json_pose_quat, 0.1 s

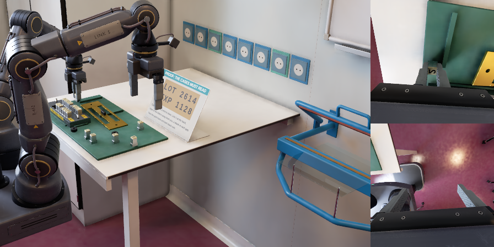R 294 -421 338, 0 0 -100, 0 -100 0, 110. L 472 436 36, 0 0 -100, 4 -100 0, 17. Base. Camera -364 -1476 818, 55 73 -41, 80 -60 1
{"right": {"position": [0.294, -0.421, 0.338], "rotation": [0.001, -1.000, 0.000, 0.001], "gripper": 0.110}, "left": {"position": [0.472, 0.436, 0.036], "rotation": [0.001, 1.000, 0.018, 0.000], "gripper": 0.017}, "base": [0.000, 0.000, 0.000]}

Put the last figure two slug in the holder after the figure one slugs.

{"left": {"position": [0.472, 0.437, 0.048], "gripper": 0.010}}
